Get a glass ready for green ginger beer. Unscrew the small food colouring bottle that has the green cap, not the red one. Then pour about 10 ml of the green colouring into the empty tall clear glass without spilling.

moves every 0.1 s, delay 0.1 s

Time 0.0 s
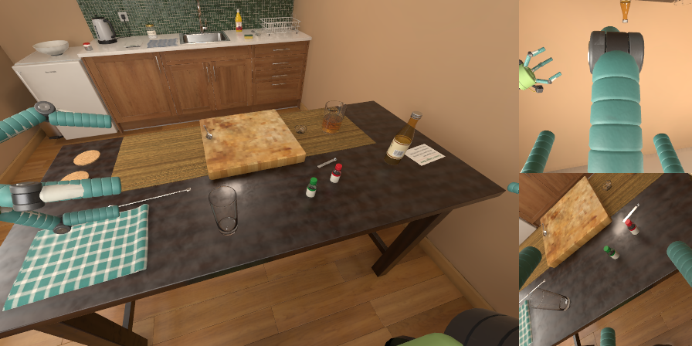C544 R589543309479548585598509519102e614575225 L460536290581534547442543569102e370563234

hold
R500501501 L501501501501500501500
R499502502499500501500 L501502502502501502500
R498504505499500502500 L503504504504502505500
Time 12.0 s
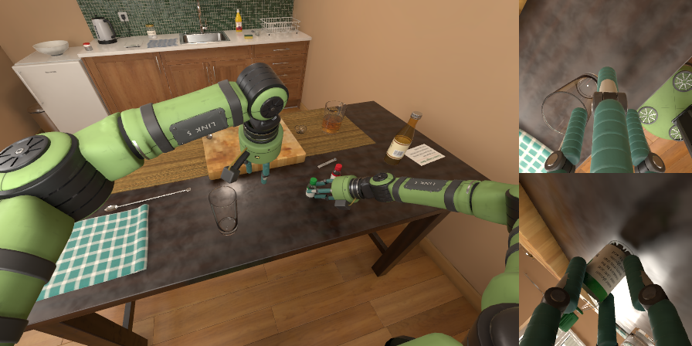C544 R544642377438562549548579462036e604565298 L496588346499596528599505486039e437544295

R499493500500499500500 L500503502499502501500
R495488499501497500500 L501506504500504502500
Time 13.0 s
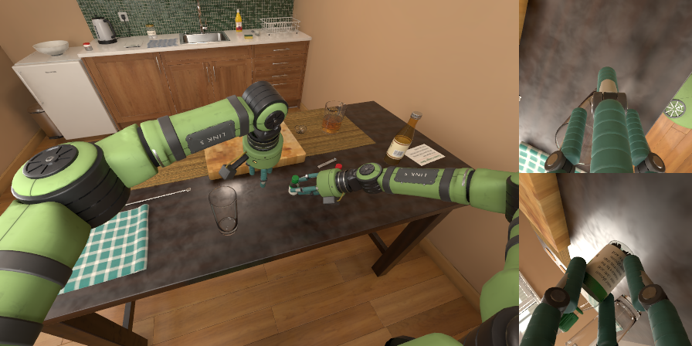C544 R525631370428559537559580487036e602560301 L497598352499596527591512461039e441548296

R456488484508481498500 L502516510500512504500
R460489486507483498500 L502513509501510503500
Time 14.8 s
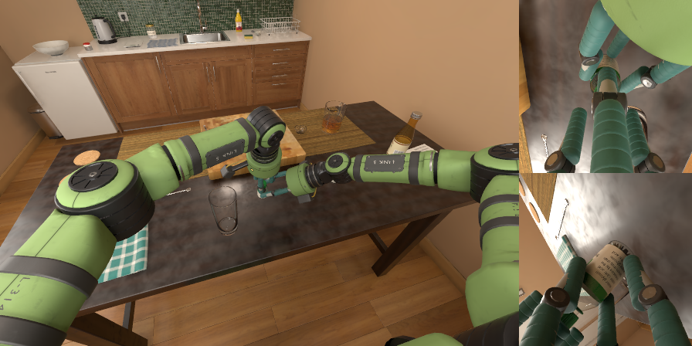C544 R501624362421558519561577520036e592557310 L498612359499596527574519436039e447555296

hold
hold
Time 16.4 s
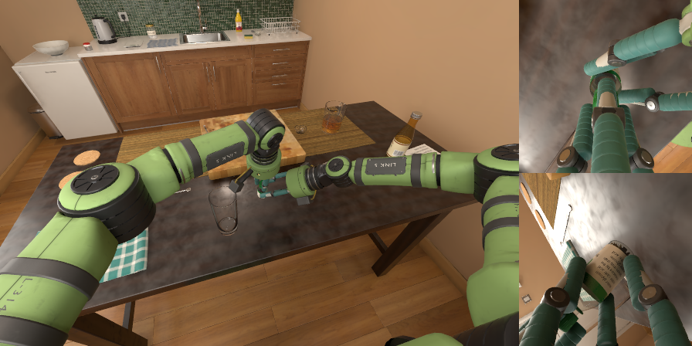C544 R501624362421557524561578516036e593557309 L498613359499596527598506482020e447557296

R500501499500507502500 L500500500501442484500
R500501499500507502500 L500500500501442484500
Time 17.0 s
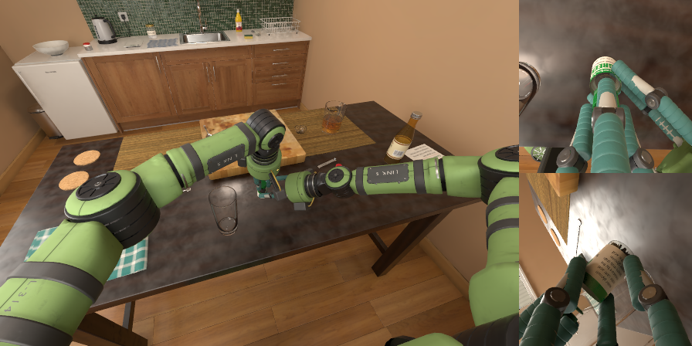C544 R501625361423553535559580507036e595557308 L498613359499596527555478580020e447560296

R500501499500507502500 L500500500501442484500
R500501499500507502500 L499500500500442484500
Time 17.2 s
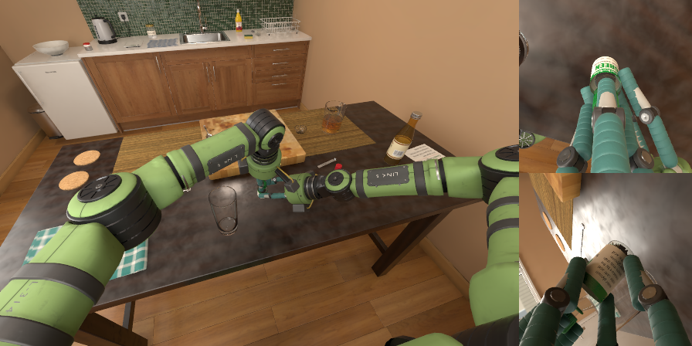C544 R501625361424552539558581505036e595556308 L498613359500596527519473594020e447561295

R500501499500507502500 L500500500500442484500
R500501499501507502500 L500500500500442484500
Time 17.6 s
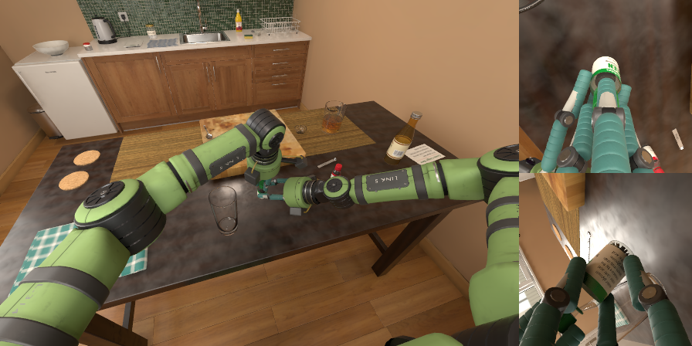C544 R501625361426550545556583499036e594557308 L498613359499596527444477580020e448564295

R500501499500507502500 L499500500500443483500e503510499
R499501499500507502500 L499500500500442483500
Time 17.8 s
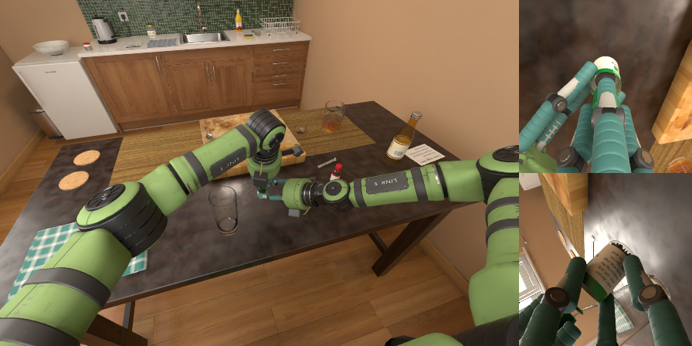C544 R501625361428549549555584497036e594557308 L498613359499596528417484553020e448565295

R500501499500507502500 L500500500500442483500
R500500499500507502505 L500500500500442484500
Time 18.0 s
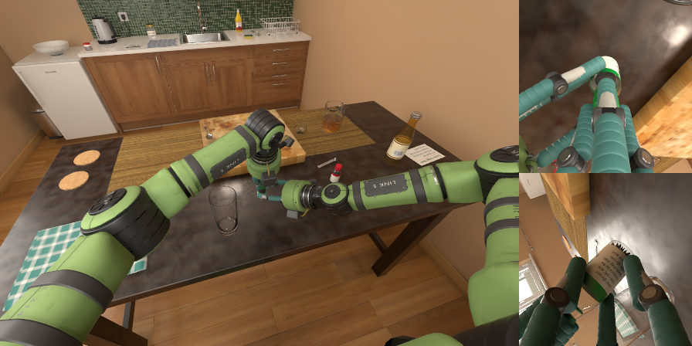C544 R501625360430548552554584494036e594557309 L498613359500596527402494519020e449567295

R500501499500507502500 L500500500500442484500
R499500499500507502500 L500500500500442484500
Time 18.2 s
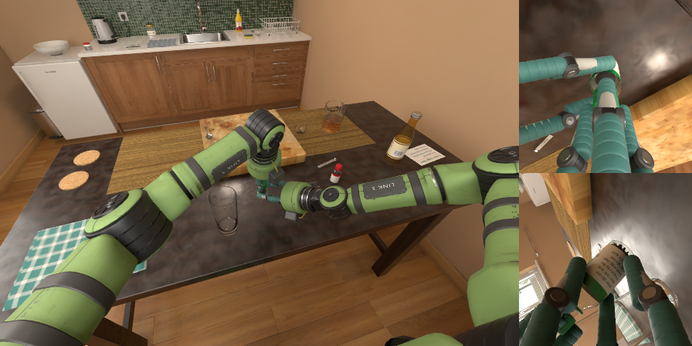C544 R501625360432548556552585491036e594558309 L498613359500596527402505481020e450568294

R499501499500507502500 L500500500501442484500e502504499
R500500500501507502500 L500500500501442484500e500500500
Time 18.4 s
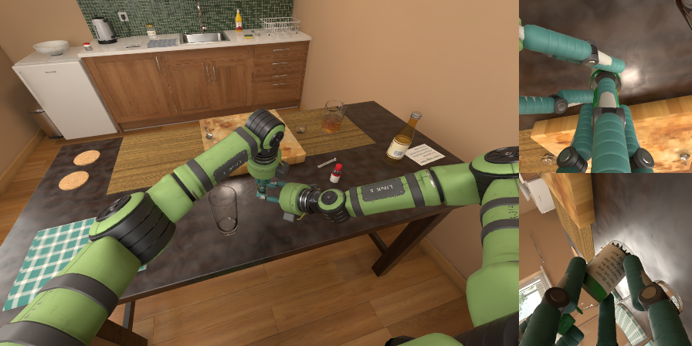C544 R501625360434547559551586489036e593559309 L498613359499596527417515446020e450570294

R500500500501507502500 L500499500501443484500
R499500500500507502500 L500499500500443484500e501501499
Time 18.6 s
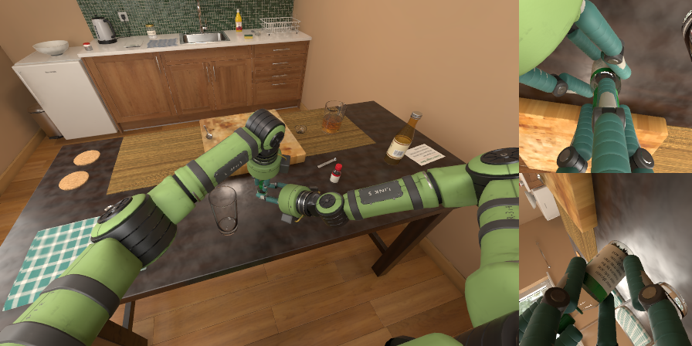C544 R501626360436546562549586487036e593560310 L498613359499596527444522420020e451570294

R499501499500507502500 L500500500500444484500e499499500
R499501499500506502500 L500500500500450486500
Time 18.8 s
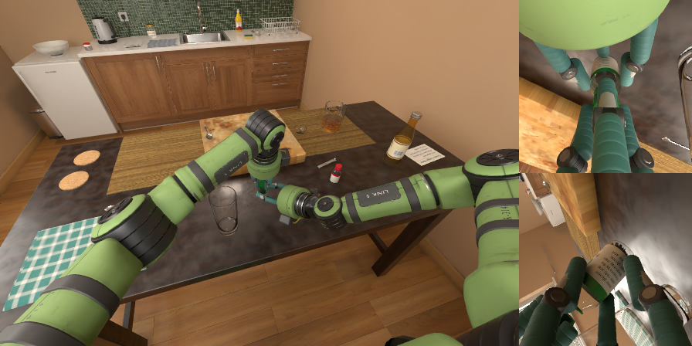C544 R501626360438545565547587485036e592560310 L498613359499596527480527406020e451570294

R500500500500505501500 L500499500501459488500
R500500499 L500498499500475493500
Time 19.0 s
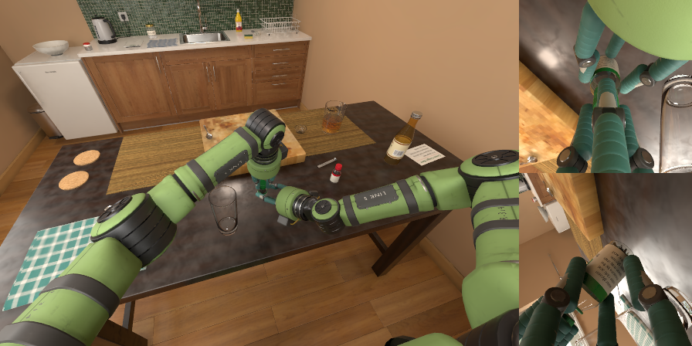C544 R500625360441544568545588483036e591561311 L498612359499596527515527405020e451570294

L500497499500489497500
L500497499
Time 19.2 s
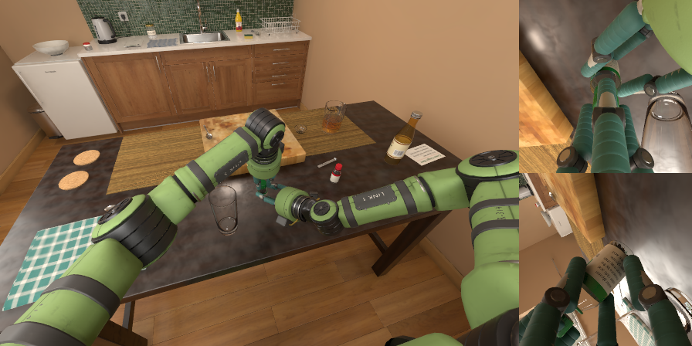C544 R501625360442544569544588481036e591561311 L498612359499596528536526410020e451571294

R500500500
hold
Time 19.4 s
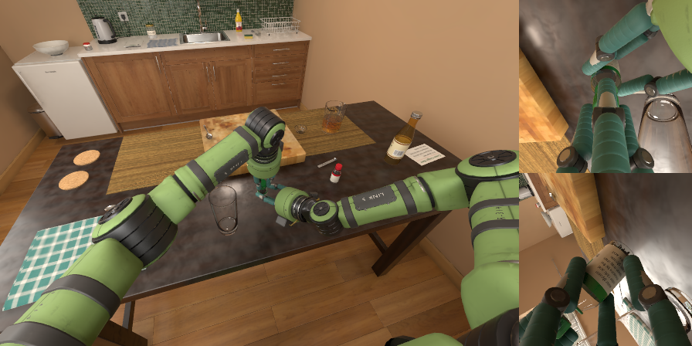C544 R500625360442544569544588481036e591561311 L498611359499596527538526411020e451570294

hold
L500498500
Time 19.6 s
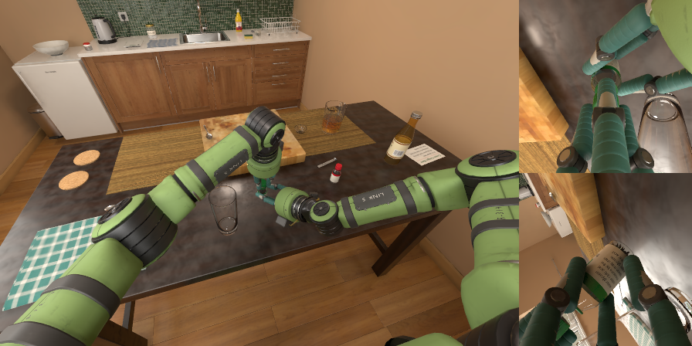C544 R500626360442544569544588481036e591561311 L498611358499596527538525411020e451570294

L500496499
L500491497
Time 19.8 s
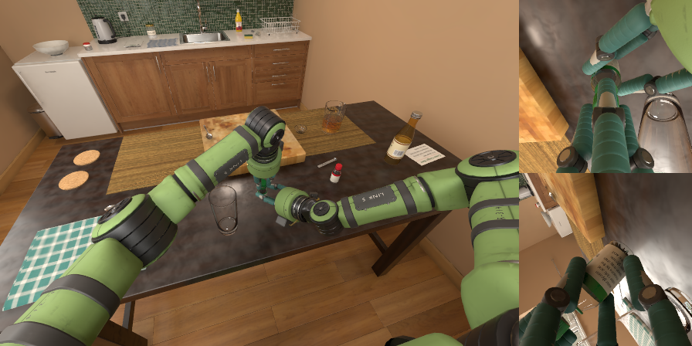C544 R500626360442544569544588481036e591561311 L498611358499596527538525411020e451570294

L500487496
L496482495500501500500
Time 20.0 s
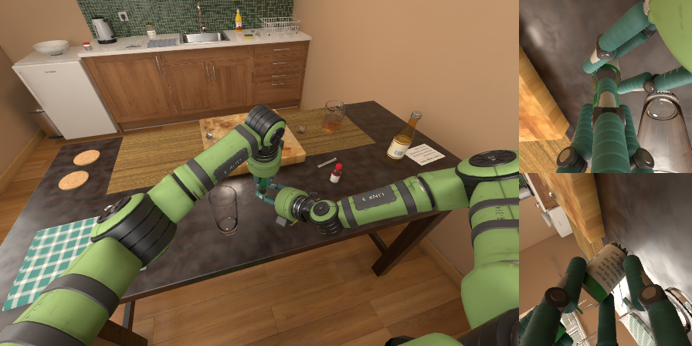C544 R500626360442544569544588481036e591561311 L498610358499596527538526411021e450570294

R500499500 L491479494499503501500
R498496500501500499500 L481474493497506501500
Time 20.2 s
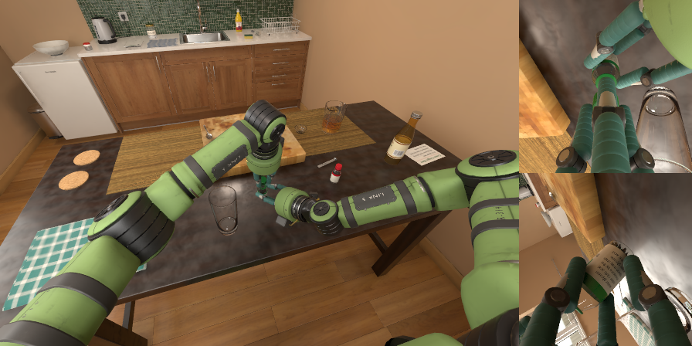C544 R500626360442544569544588482036e591561311 L498607357499596527537526411021e449569294

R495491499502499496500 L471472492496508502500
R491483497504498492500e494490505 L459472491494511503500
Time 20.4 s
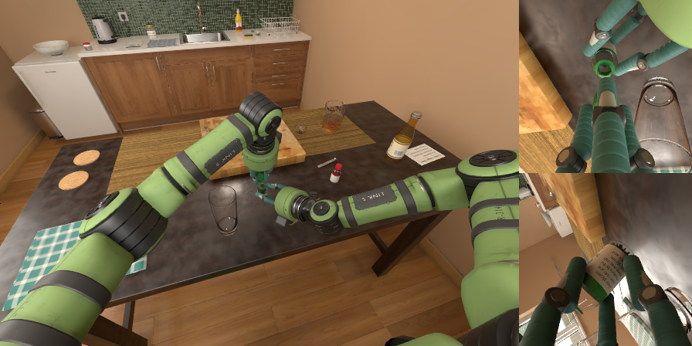C544 R500625360442544569545588482036e591561311 L495602356499596526534525409021e446567295

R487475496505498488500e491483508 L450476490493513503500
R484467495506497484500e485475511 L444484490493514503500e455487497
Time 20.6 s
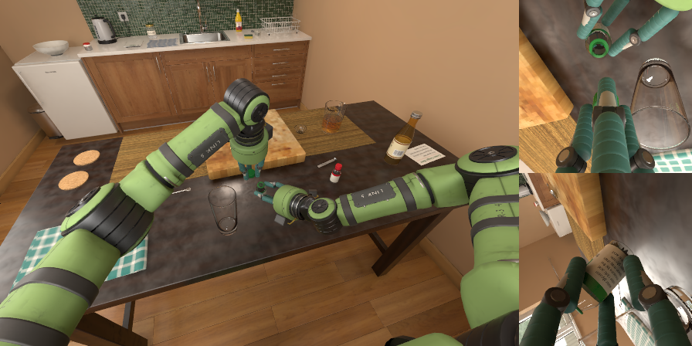C544 R499623359443545569549586484036e590559312 L488597354499597523528523407021e441565295

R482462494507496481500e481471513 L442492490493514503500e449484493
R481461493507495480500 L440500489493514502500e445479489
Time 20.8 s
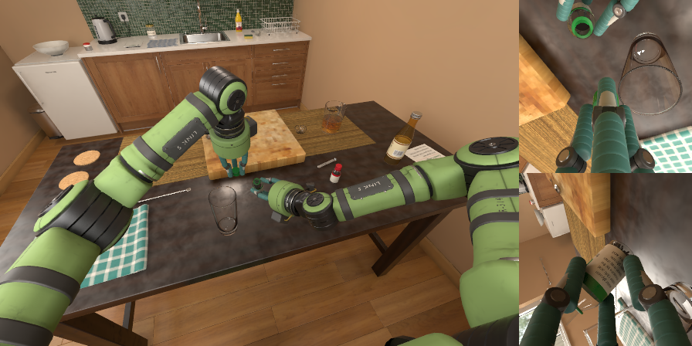C544 R496617359447547570557581488036e587555314 L478593352500598519518519404021e433563295

R481462493507495479500 L439504489493514502500e447480485
R482470494506494479500 L439508489493513501500e450481482
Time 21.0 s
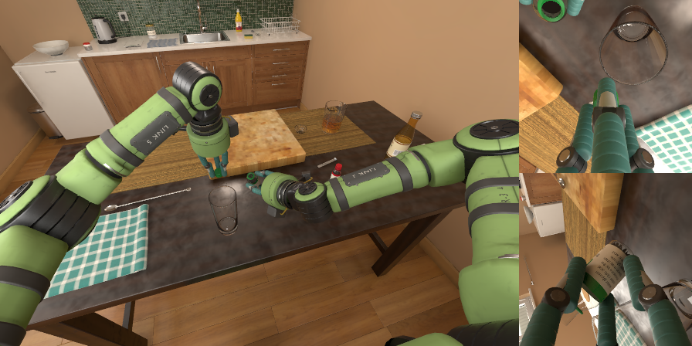C544 R493609357451551571567574494036e584549316 L467593350499599515509515402020e423559293

R483478494506494479500 L441511489493513501500e458490481
R484489494505494480500 L447518490494512501500
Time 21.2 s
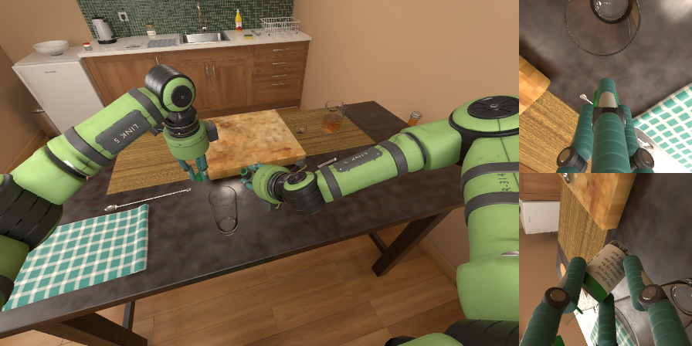C544 R489603356455554572577564500036e578541318 L455594348500599511500511401020e413556289

R484497495505494480500 L456527492495510501500
R487505496504494482500 L468541494496507501500
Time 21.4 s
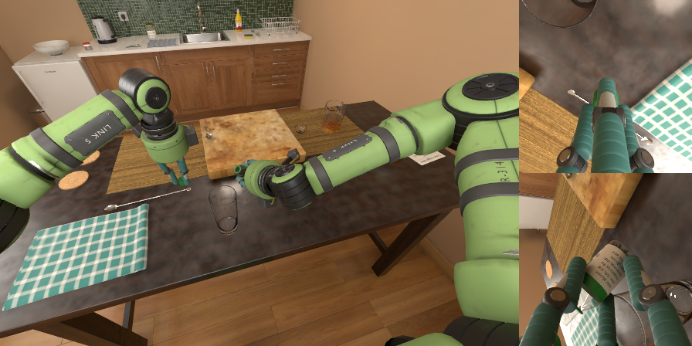C544 R486600355460557572585553506036e571535320 L444596346500600507492507401020e406555286

R489506497504495484500 L476550496498505500500
R492505497502496489500 L483557497498504500500
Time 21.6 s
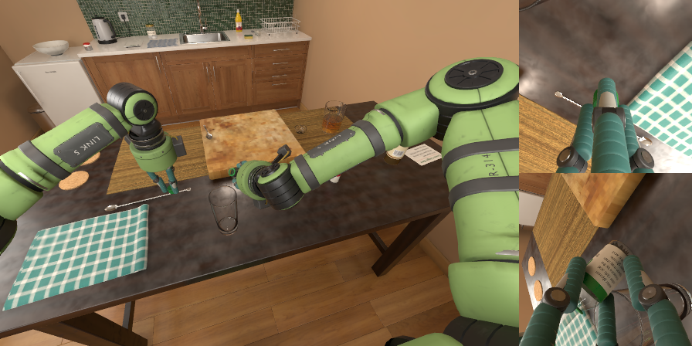C544 R483600354464559572590541511036e564532321 L437603345500600504486504401020e402558283

R494503498501498493500 L485560497499504500500
R497501499500499496500 L487560498499504501500
